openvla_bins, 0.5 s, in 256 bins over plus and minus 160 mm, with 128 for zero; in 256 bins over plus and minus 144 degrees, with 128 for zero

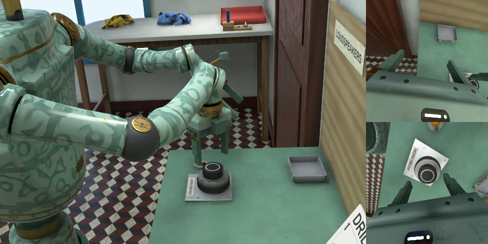R 76 87 1170, 7 91 41, 81 -29 51, 80. L 160 -46 1323, 73 67 14, -23 43 -87, 110. Base. Camera 1490, -7 -90 -43

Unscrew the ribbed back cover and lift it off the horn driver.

129 134 131 128 128 128 174 128 128 128 128 128 128 255 128 128 128
